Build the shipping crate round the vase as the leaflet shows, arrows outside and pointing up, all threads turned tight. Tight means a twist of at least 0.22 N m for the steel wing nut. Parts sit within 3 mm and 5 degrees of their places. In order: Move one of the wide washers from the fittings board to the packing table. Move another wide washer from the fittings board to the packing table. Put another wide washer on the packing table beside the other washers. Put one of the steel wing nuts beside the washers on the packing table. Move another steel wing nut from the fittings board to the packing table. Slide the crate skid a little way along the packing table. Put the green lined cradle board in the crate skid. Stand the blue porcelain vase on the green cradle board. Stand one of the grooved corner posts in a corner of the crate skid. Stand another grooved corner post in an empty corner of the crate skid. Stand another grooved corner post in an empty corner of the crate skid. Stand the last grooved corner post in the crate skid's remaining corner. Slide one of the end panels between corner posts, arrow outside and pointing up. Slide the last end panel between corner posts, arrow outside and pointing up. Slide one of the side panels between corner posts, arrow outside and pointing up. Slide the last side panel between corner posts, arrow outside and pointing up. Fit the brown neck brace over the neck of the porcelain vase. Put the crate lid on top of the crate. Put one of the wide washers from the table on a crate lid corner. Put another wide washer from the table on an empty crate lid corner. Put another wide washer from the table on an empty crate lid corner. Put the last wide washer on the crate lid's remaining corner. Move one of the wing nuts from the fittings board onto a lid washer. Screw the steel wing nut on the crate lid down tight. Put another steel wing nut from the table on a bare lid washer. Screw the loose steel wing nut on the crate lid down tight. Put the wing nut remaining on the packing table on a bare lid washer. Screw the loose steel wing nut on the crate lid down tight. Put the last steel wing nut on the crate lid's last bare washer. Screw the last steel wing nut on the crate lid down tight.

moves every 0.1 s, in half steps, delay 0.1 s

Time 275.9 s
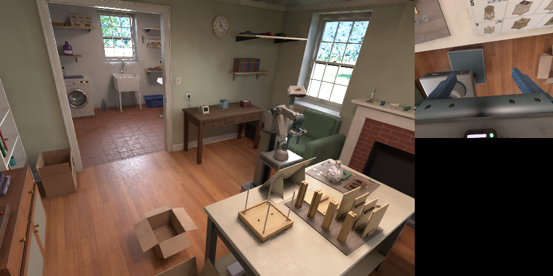C525 R686699660500600500412500453110e668650746

hold
R500498500
R500490500e500490500
R500480500e500480500
R500472500e500470500
R500464500e500464500
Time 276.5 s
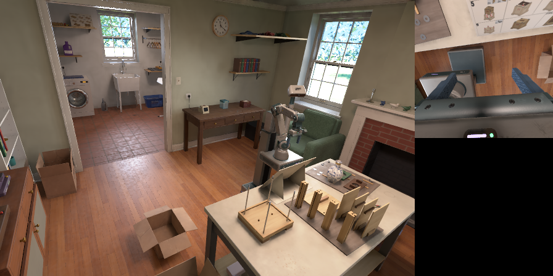C525 R686697660500600500412500453110e669648746

R500456500e500458500
R500448500e502456500
R500450500e502456500
R500452500e502456500
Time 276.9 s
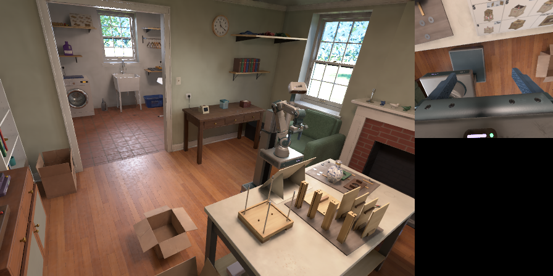C525 R686688660500600500412500453110e669640746

R500456500e500456500
R500456500e500456500
R500458500e500456500
R500456500e500456500
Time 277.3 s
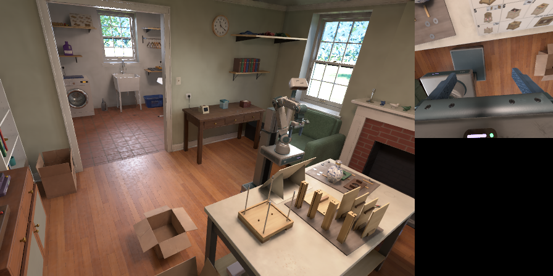C525 R686678660500600500412500453110e669631746

R500458500e500456500
R500456500e500456500
R500456500e500456500
R500456500e500456500
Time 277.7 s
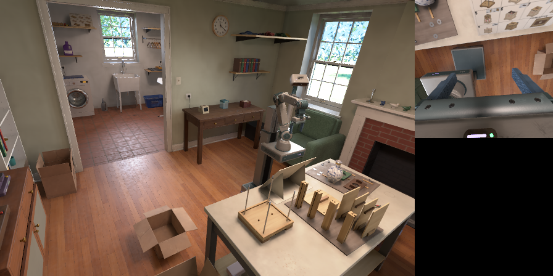C525 R686669660500600500412500453110e669621746

R500456500e500456500
R500456500e500456500
R500456500e500456500
R500456500e500456500
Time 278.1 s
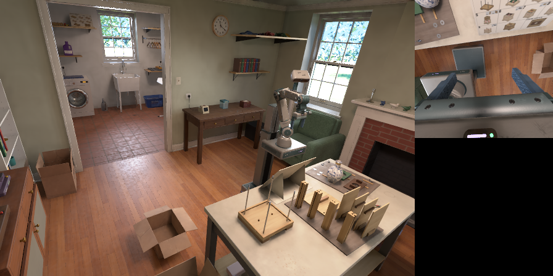C525 R686659660500600500412500453110e669612746

R500456500e500456500
R500458500e500456500
R500458500e500456500
R500456500e500456500
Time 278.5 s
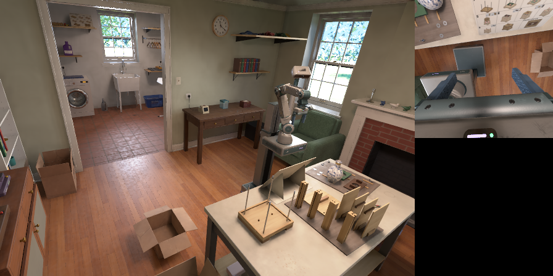C525 R686650660500600500412500453110e669603746

R500456500e500456500
R500456500e500456500
R500458500e498456500
R500464500e498456500
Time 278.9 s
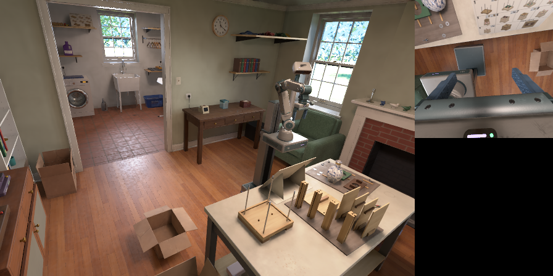C525 R686641660500600500412500453110e669594746

R500474500e496462501
R500482500e498476500
hold
hold
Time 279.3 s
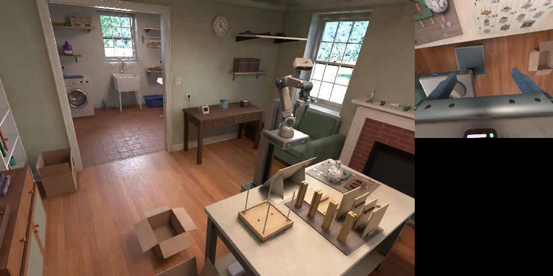C525 R686635660500600500412500453110e668586746

hold
hold
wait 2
R503496497498502500500
R507490494494504500500e510496508
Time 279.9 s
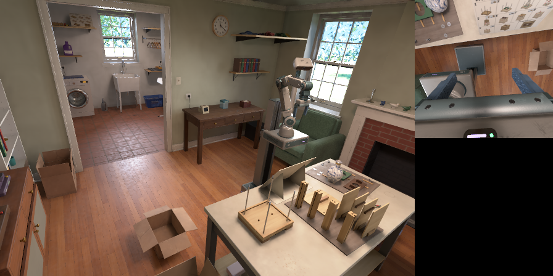C525 R686635660500600500412500453110e668586746

R511486493490504500500e516494515
R513482493487506499500e521492518
R516480488485508499500e525492517
R520476483484508500500e529490518
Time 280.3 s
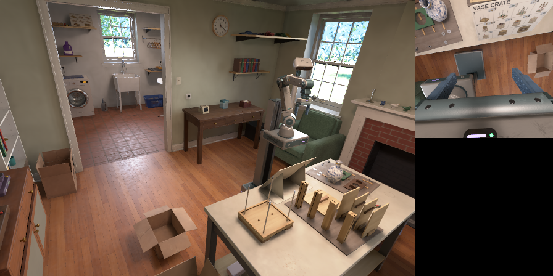C525 R688632658500600492410497457110e672585748

R524476480482508500500e535488518
R527476475479510499500e541488517
R530476470479510499500e545490514
R533478465479510499500e546490509
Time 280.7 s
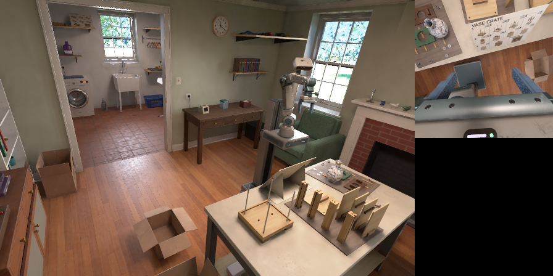C525 R693627653499598479407491464110e679582752

R535482460479512499500e548490504
R535488458479512497500e549492500
R534492454481512497500e548494494
R533498449483510496500e544494487
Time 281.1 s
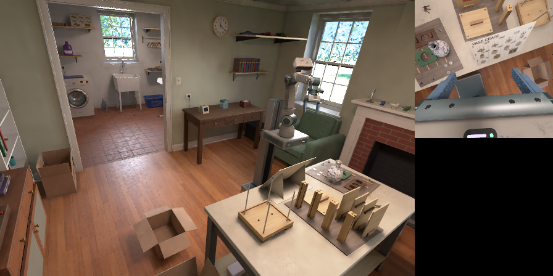C525 R701624645498594465404488473110e689580753

R530502445484510496500e541494482
R526508446484510494500e536496479
R524512447486510493500e531498476
R518514448488510493500e526500473
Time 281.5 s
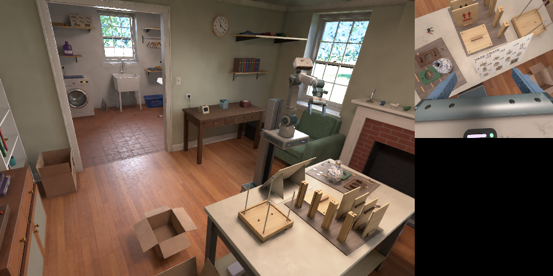C525 R706625633498589455402489482110e698579748

R514516447488510493500e522500472
R510518450490508492500e516500471
R508518457492508492500e512502472
R505516462492508492500
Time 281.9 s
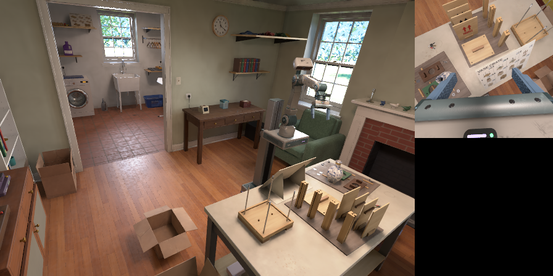C525 R709629622500586448401493489110e703579742

R502514467492506492500
R502512473494504493500
R499510478497504495500
R498508484497504495500
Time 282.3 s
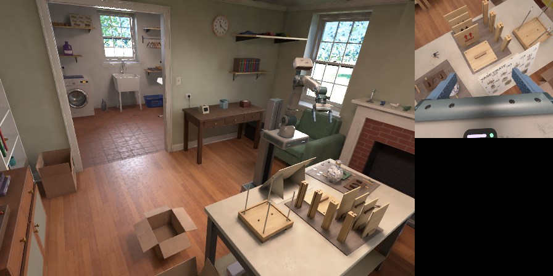C525 R709632615502583444400499495110e704580736

R500504492
hold
hold
R508514506502498500500
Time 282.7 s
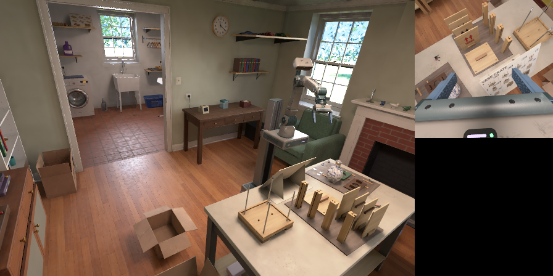C525 R709633614502582443400500496110e704580736

R515530513504494501460
R528554522507488502460
R539574532511482501460
R546588538513480501468
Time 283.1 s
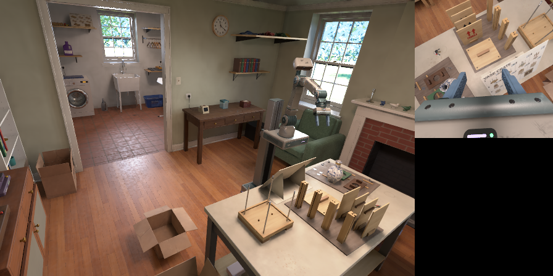C525 R715643618506585448401500488052e704580736

R547592540513480501500
R549594539513480503500
R549596541513480503500
R549596541513480503500
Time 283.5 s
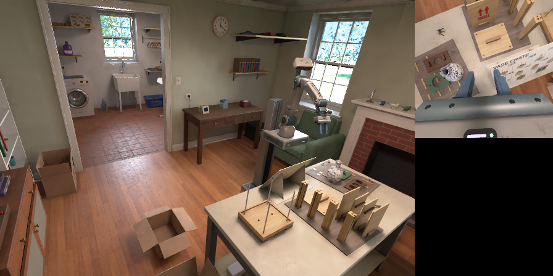C525 R724661626511589456403500475038e705580735

R549596541512480505500
R549596541512478505500
R549596541514478505500
R547596542514480505500
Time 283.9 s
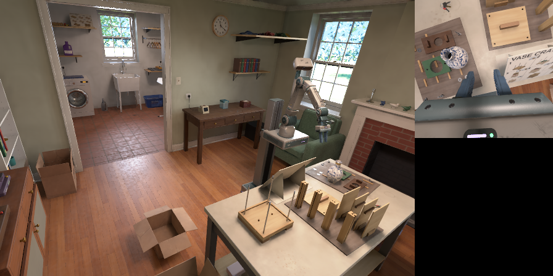C525 R734681634514593466408499461038e708581730

R547596542512480505500
R547594542512478505500
R547594542512478507500
R547594540510480508500
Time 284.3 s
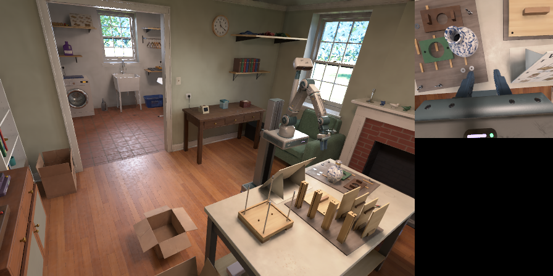C525 R744701643514596477415500447038e713584719

R546592538510480508500
R545588538510480506500
R540582537510482506500
R530562528505488505500
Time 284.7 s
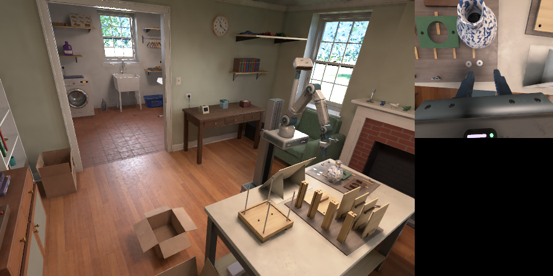C525 R754721651512598486424500435038e722590707

R521538518503492503500
R508516508
hold
R500500500
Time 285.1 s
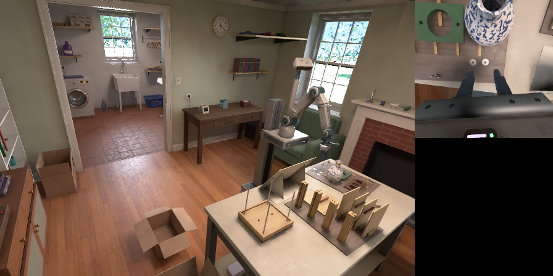C525 R758728655510599489427500432038e728595701

hold
hold
R500508498e500508498
R500522498e500522498
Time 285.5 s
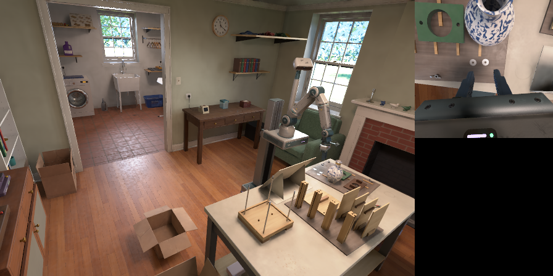C525 R758728655510599489427500432038e728595701

R500538500e500536498
R500548500e503546495
R498552500e502548493
R500546500e501544498
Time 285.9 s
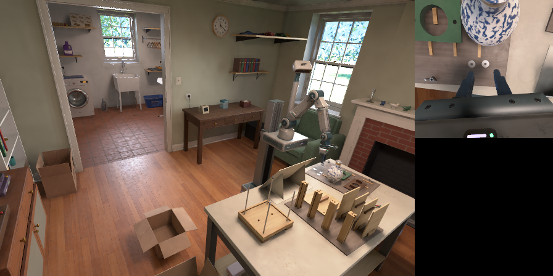C525 R758737655511599489427500432038e728601700

R500540500e500542502
R500540500e500542502
R500542500e500542500
R500542500e500542500
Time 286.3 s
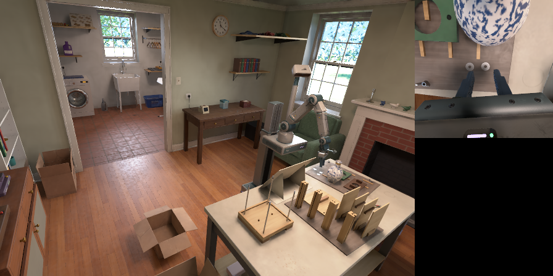C525 R758746655511599489427500432038e728611700

R500540500e498542500
R500538500e499540502
R500528500e496534509
Re496520509
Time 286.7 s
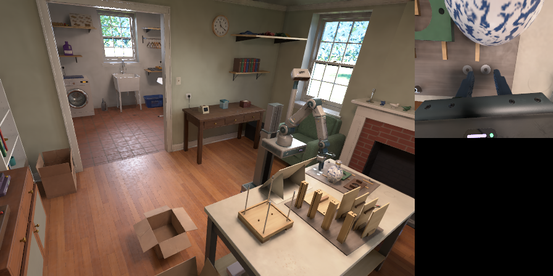C525 R758754655510599489427500432038e728619700

hold
R500500500
hold
hold
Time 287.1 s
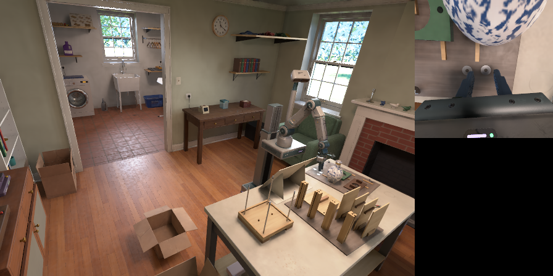C525 R758755655510599489427500432038e728622701

R498510500
R496520499
R494534500
R494544500
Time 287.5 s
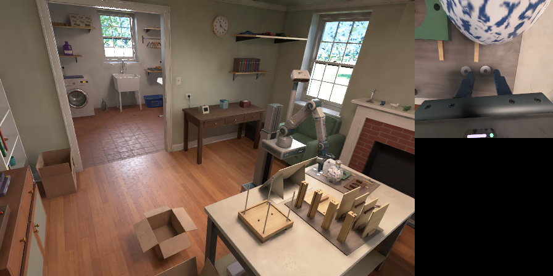C525 R757759655510599489427500432038e729624698

R498542499
R500534498
R500520498
R501510498
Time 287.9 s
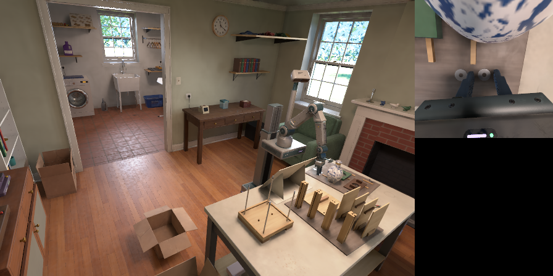C525 R757766654510599489427500432038e731628693

hold
R500504500500500502482
hold
R500504500500500500500
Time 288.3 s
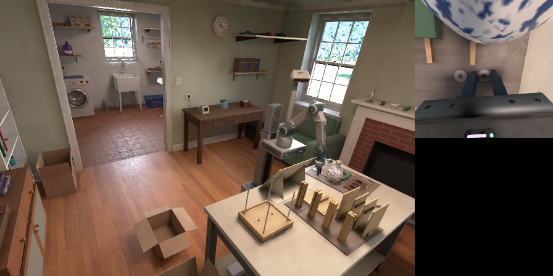C525 R757766654510599489427500432025e731628693

hold
hold
R500504500500500500492
hold
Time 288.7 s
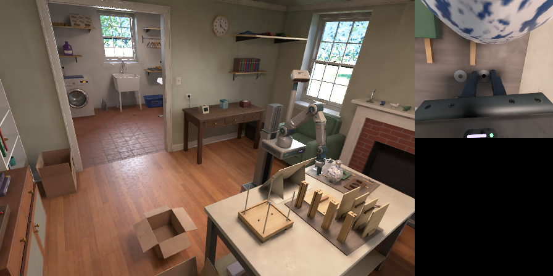C525 R757766654511599489427500432025e730628693

hold
R500490500
R500474500
R500444500
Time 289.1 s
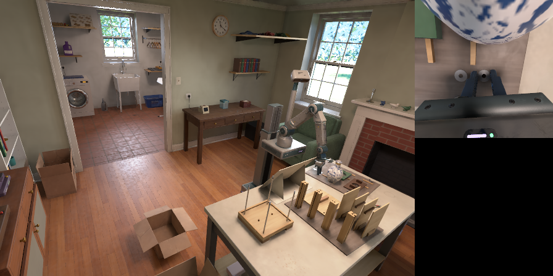C525 R757765654510599489427500432025e730628693

R500420500
R500400500
R500392500
R499390502
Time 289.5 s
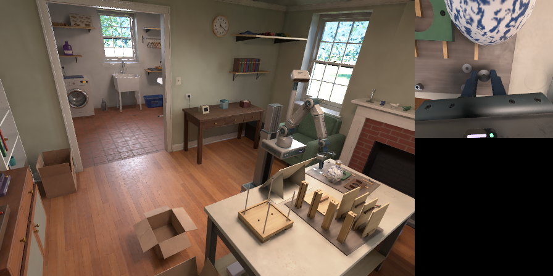C525 R757747654511599489427500432025e725620704

R498394500
R501394496500502500500
R502398491500504502500
R504408483500508502500
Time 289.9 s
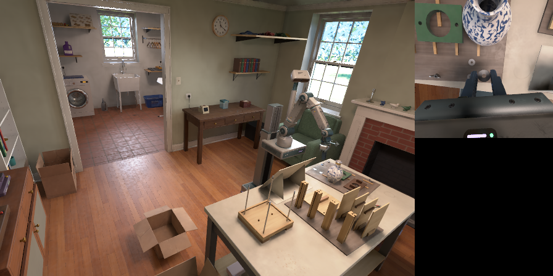C525 R757724654511599489427500432025e718612719

R507424469500514500500
R513442452500524500500
R517456434500532500500
R521472419500538500500
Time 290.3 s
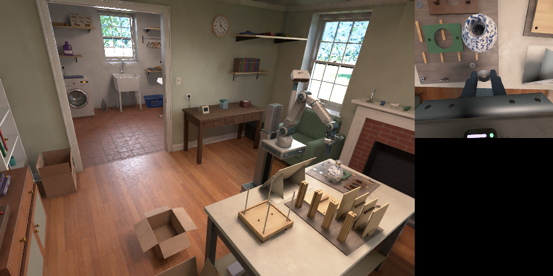C525 R759708644508599488417500445025e717611721

R525484409500544498500
R527494401498550499500
R527498394498552500500
R528500390498552500500
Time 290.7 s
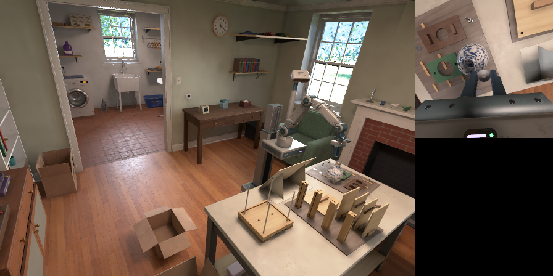C525 R764706626504599486404500472025e723616711

R528500390498552500500
R527502394498552499500
R527504401498550499500
R524514407498544499500
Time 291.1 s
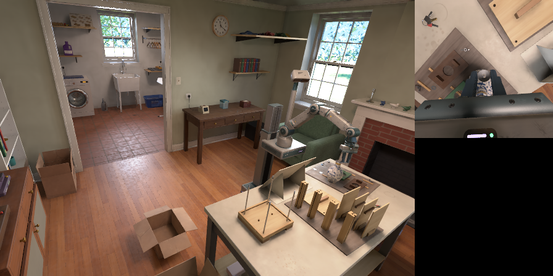C525 R769707604498599486401500510025e734629694

R522526416498540500500
R519542434498532500500
R514556449498524499500
R508572467498516499500
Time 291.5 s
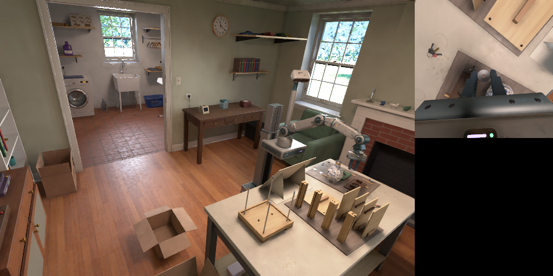C525 R773714588494599487407499537025e742648678

R505588478500510500500
R503600489
R501606496
R500608500
